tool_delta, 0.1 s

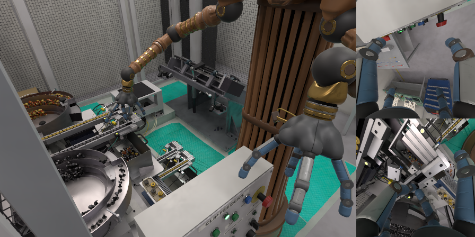R -369 829 1187, -18 97 -14, 60 0 -80, 2, tips 0 -11 178, 127 0 171, 1 10 178, -127 0 171. L 241 458 336, -23 92 -33, 40 40 83, 195, tips 0 110 179, 110 0 179, 0 -110 179, -110 0 179. Base. Camera 1220, -3 58 81, 100 5 0

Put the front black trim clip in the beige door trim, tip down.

R501509491500500500498t500503499i501500499m499496498r500500500 L500500500500500500500i500500500 B500500500
